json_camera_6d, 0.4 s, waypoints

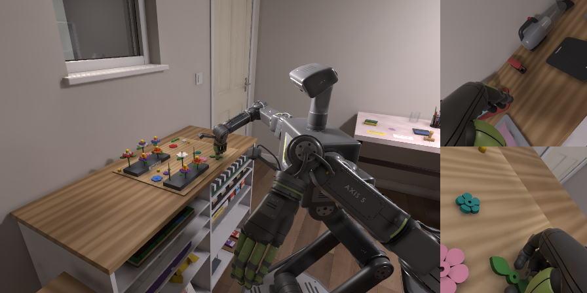R -18 66 1448, -1 92 40, -4 -40 92, 12, tips 17 27 106, 17 66 107, 6 43 74, -10 40 66, -21 39 59. L 73 218 508, -1 92 39, 70 -27 66, 96, tips 15 12 123, 21 -106 124, 4 -106 125, -13 -107 122, -28 -104 102. Base. Camera 637, 1 -92 -40
{"right": {"position": [-0.018, 0.066, 1.448], "rotation": [-0.999, 0.007, -0.043, -0.042, -0.395, 0.918], "gripper": 0.012, "thumb": [0.017, 0.027, 0.106], "index": [0.017, 0.066, 0.107], "middle": [0.006, 0.043, 0.074], "ring": [-0.010, 0.040, 0.066], "little": [-0.021, 0.039, 0.059]}, "left": {"position": [0.073, 0.218, 0.508], "rotation": [-0.714, -0.282, 0.641, 0.700, -0.273, 0.660], "gripper": 0.096, "thumb": [0.015, 0.012, 0.123], "index": [0.021, -0.106, 0.124], "middle": [0.004, -0.106, 0.125], "ring": [-0.013, -0.107, 0.122], "little": [-0.028, -0.104, 0.102]}, "base": [0.000, 0.000, 0.000]}

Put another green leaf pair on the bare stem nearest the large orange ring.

{"right": {"position": [-0.017, 0.067, 1.449], "rotation": [-0.999, 0.008, -0.043, -0.043, -0.395, 0.918], "gripper": 0.006, "thumb": [0.017, 0.032, 0.106], "index": [0.017, 0.062, 0.108], "middle": [0.006, 0.043, 0.074], "ring": [-0.010, 0.040, 0.066], "little": [-0.021, 0.039, 0.060]}, "left": {"position": [0.073, 0.218, 0.508], "rotation": [-0.714, -0.282, 0.641, 0.700, -0.274, 0.659], "gripper": 0.096, "thumb": [0.015, 0.012, 0.123], "index": [0.021, -0.106, 0.124], "middle": [0.004, -0.106, 0.125], "ring": [-0.013, -0.107, 0.122], "little": [-0.028, -0.104, 0.102]}, "base": [0.000, 0.000, 0.000]}
